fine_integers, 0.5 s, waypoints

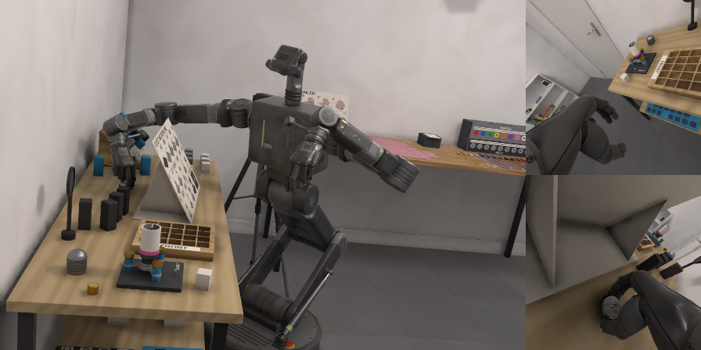R 487 -371 29, 0 1 -100, 34 94 0, 40, tips 15 16 125, 24 71 126, 7 71 125, -10 41 57, -21 41 52. L 452 325 223, 0 0 -100, -98 -18 0, 45, tips 15 -17 124, 24 -76 125, 6 -77 125, -10 -40 66, -21 -39 59. Base. Camera 1807 1146 690, -79 -55 -27, -60 79 14
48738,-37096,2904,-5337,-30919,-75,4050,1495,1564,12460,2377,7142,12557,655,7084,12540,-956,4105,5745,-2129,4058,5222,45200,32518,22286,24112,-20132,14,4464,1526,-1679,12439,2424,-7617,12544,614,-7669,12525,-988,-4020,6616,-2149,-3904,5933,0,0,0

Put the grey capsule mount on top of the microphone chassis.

48750,-36528,14736,-4719,-31014,-71,2548,1503,2961,12260,2351,6541,12455,644,6468,12374,-1052,4218,5598,-2118,4124,5119,45193,32525,22291,24104,-20126,31,4502,1540,-1688,12441,2421,-7623,12541,611,-7745,12510,-993,-4047,6564,-2097,-3908,5905,-1,-1,-1
